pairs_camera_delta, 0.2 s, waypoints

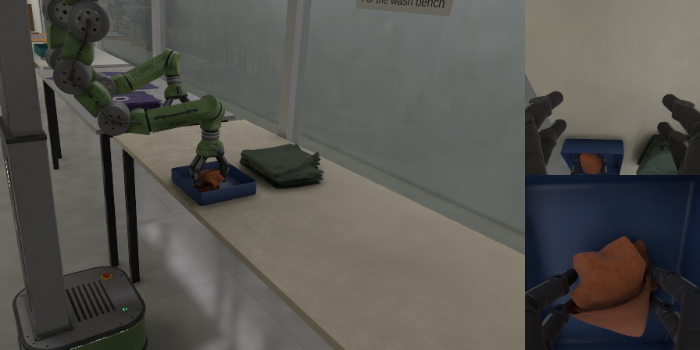R -186 14 1592, -6 92 38, -83 16 -53, 77, tips 18 -46 147, 18 46 147, -18 46 147, -18 -46 147. L -351 -234 1919, 14 99 9, 83 -17 53, 112, tips 18 64 146, 18 -64 147, -18 -64 147, -18 64 147. Base. Camera 1459, 6 -92 -38

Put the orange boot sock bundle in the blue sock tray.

R: position x=+4 y=-2 z=+1 rotation rx=+0.2 ry=-0.2 rz=-0.2 grip=+17 thumb thumb_x=+0 thumb_y=-10 thumb_z=+0 index index_x=+0 index_y=+10 index_z=+0 middle middle_x=+0 middle_y=+10 middle_z=+0 ring ring_x=+0 ring_y=-11 ring_z=+0 | L: position x=-1 y=+0 z=-1 rotation rx=+0.3 ry=+0.3 rz=+0.6 grip=-1 thumb thumb_x=+0 thumb_y=+0 thumb_z=+0 index index_x=+0 index_y=+1 index_z=+0 middle middle_x=+0 middle_y=+1 middle_z=+0 ring ring_x=+0 ring_y=-1 ring_z=+0 | base forward=+0 left=+0 turn_left=+0.0
